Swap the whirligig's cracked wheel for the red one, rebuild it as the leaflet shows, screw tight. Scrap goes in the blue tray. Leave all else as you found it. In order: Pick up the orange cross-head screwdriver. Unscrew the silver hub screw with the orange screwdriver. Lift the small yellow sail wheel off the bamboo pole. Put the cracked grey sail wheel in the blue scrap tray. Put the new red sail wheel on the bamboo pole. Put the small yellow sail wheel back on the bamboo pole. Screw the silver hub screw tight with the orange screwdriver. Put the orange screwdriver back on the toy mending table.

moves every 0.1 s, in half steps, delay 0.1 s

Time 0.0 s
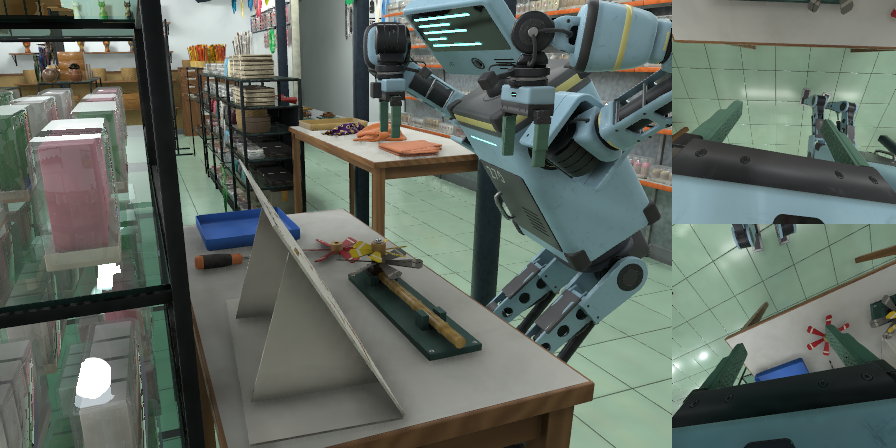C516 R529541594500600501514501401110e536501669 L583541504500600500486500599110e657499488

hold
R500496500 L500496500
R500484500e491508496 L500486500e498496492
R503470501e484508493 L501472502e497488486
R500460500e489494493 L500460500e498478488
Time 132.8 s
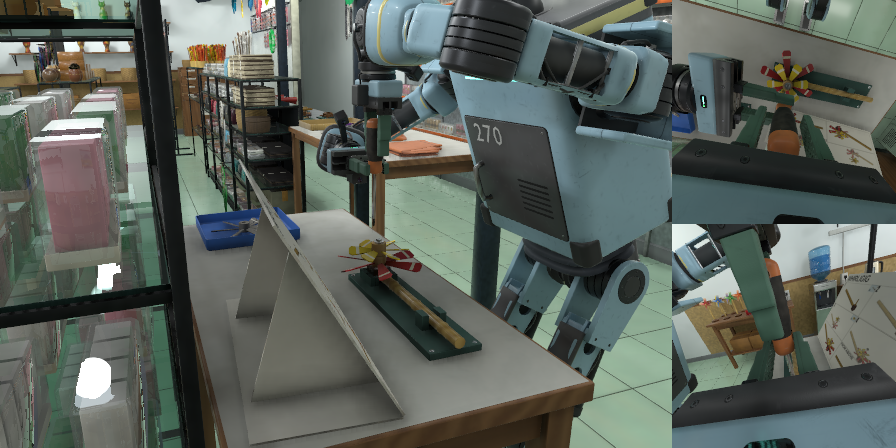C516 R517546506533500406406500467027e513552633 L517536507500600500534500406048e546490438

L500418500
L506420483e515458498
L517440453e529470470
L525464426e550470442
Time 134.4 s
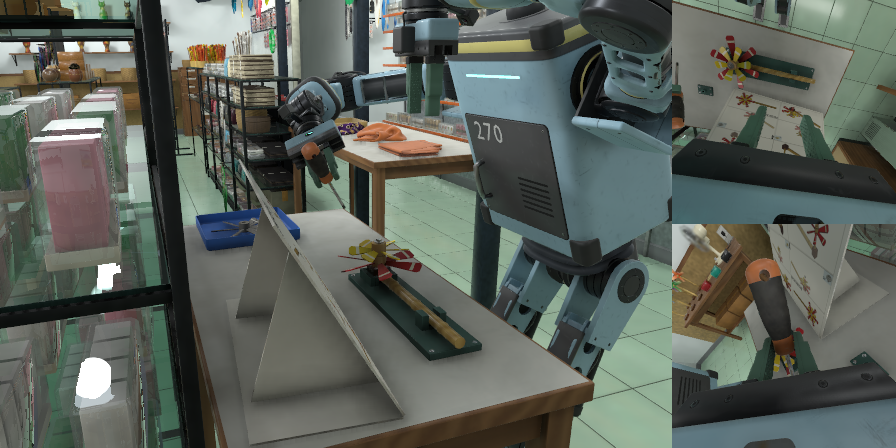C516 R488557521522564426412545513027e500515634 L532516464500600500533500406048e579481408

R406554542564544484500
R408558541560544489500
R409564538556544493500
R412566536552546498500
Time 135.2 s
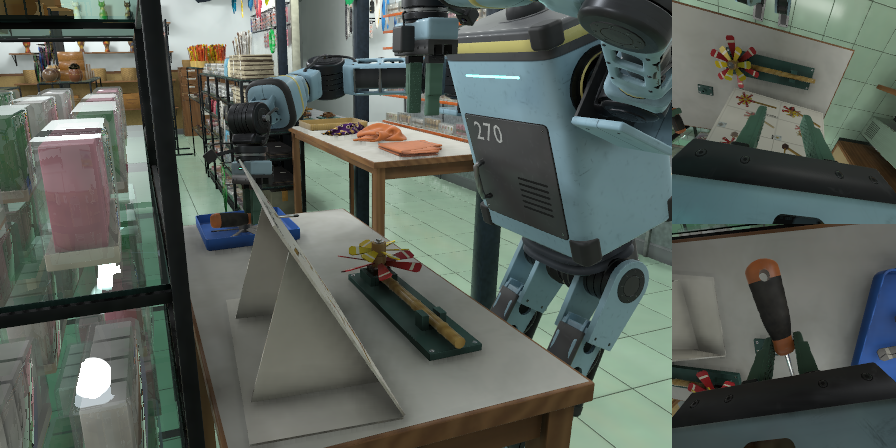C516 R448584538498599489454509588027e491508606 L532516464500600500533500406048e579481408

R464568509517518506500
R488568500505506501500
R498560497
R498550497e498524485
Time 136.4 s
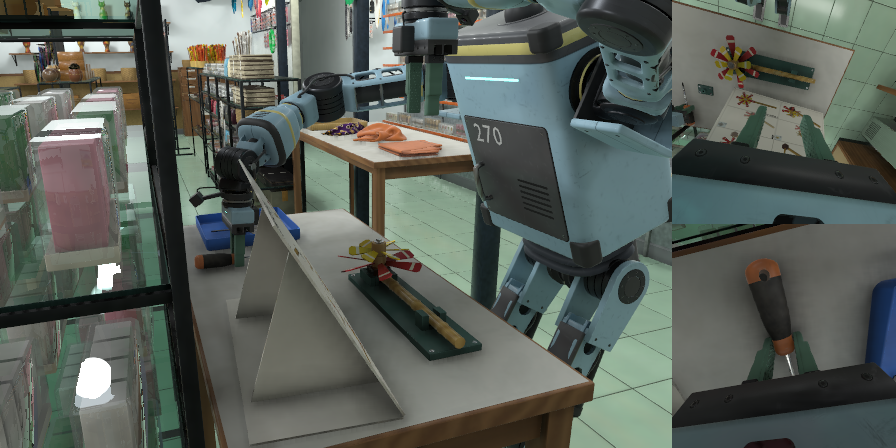C516 R442603539495600498462500592031e490518595 L532516464500600500533500406048e579482408

hold
hold
R503492501
R503468501
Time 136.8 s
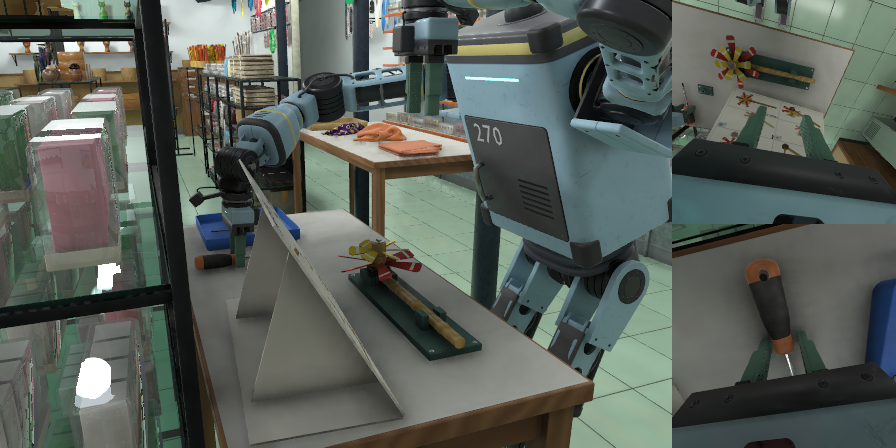C516 R443603539495600498462500592038e490518596 L532516464500600500533500406048e579482408

R506440503
R515418505
R523408508
R524406509
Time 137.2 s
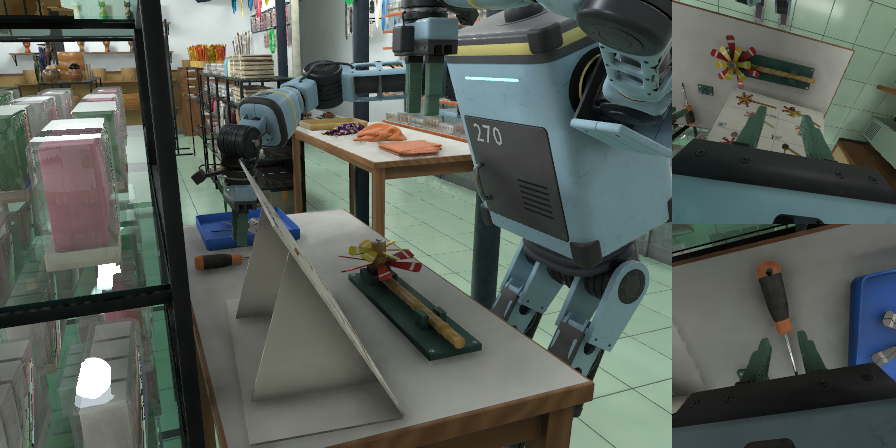C516 R446586540494600498462500592038e490508602 L532516464500600500533500406048e579482408

R521414509
R517434506
R512456505e504470511
R505478501
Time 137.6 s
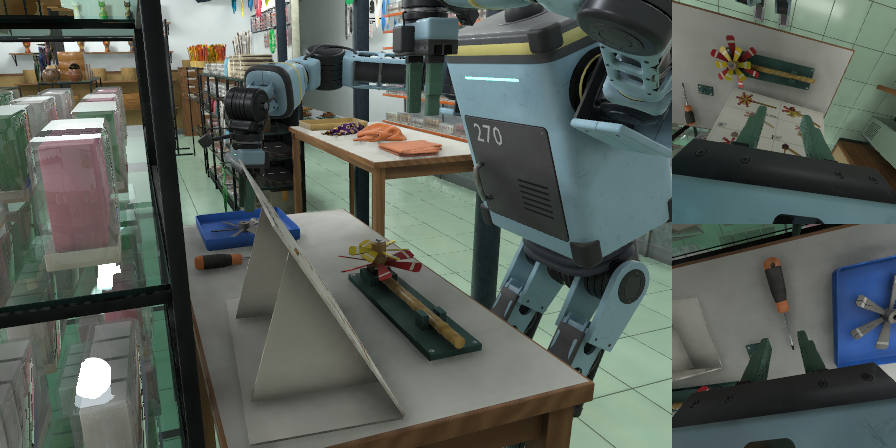C516 R449571542494600497462500592038e491499607 L532516464500600500533500406048e579482408

hold
R500502500 L500500500
hold
hold
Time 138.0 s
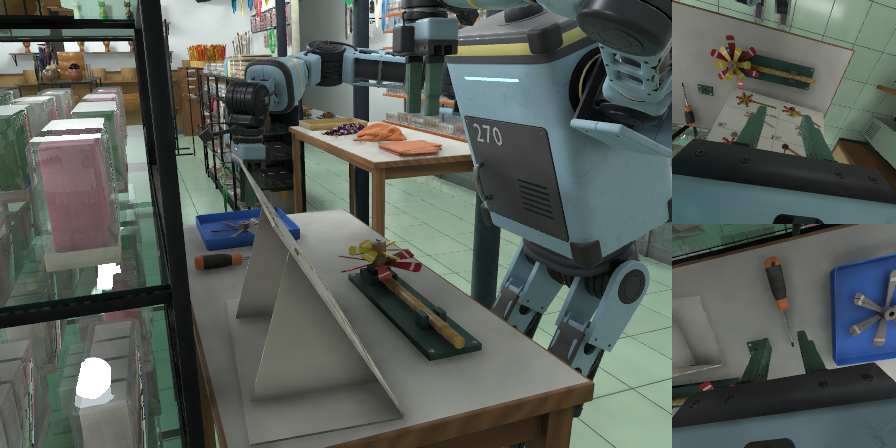C516 R449571542495600498462500592038e491499607 L532516464500600500533500406048e579482408

hold
hold
hold
hold
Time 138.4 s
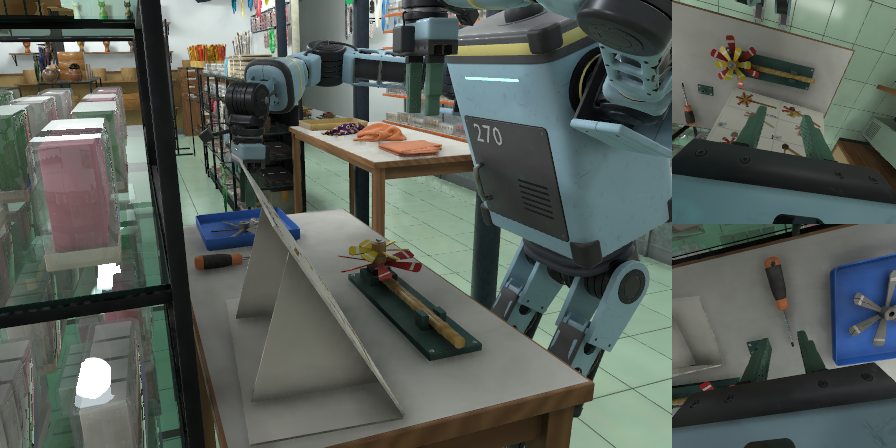C516 R449571542495600498462500592038e491499607 L532516464500600500533500406048e579482408

done
